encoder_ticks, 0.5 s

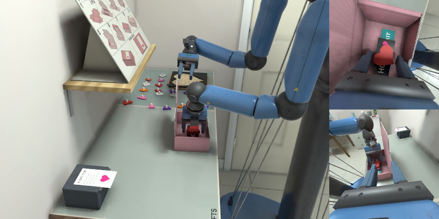R joints 27 0 101 69 -113 90, 424 -178 209, 12 91 -40, 99 -11 4, 40. L joints -23 -4 97 20 -85 112, 385 4 42, 0 -37 -93, -100 1 0, 68. Torso joints 771. Base. Camera 443 1093 704, 5 -88 -47, -100 -6 1
2359,2052,3198,2832,766,3076,40,1787,2004,3149,2278,1085,3321,68,771,0,0,2048

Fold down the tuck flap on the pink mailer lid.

2357,2053,3198,2835,765,3077,40,1843,1946,3291,2298,995,3298,28,771,0,0,2048
